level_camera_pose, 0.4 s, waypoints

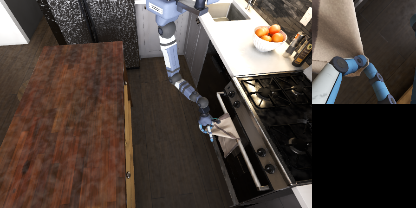R 374 1113 591, 27 90 -35, -96 23 -17, 0, tips 0 -6 147, 90 0 145, -1 10 147, -90 0 145. Base. Camera 1824, 0 80 60, 100 0 0
R593778398527590465404523483000t500500500i500500500m500500500r500500500 B500500500

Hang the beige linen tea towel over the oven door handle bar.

R596796398529589464405525483000t500514491m501480488r499500500
